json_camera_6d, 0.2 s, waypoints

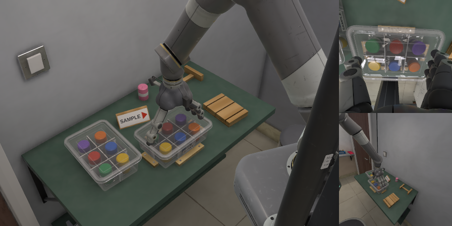R 14 40 1210, 2 74 67, 73 -47 49, 152, tips 0 -102 170, 30 98 173, 0 99 173, -30 99 173. Base. Camera 930, -2 -74 -67
{"arm": {"position": [0.014, 0.040, 1.210], "rotation": [-0.684, -0.481, 0.548, 0.729, -0.473, 0.495], "gripper": 0.152, "thumb": [0.000, -0.102, 0.170], "index": [0.030, 0.098, 0.173], "middle": [0.000, 0.099, 0.173], "ring": [-0.030, 0.099, 0.173]}, "base": [0.000, 0.000, 0.000]}

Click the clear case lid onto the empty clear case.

{"arm": {"position": [0.015, 0.026, 1.197], "rotation": [-0.687, -0.475, 0.550, 0.727, -0.469, 0.502], "gripper": 0.152, "thumb": [0.000, -0.097, 0.173], "index": [0.030, 0.096, 0.175], "middle": [0.000, 0.097, 0.174], "ring": [-0.030, 0.096, 0.175]}, "base": [0.000, 0.000, 0.000]}
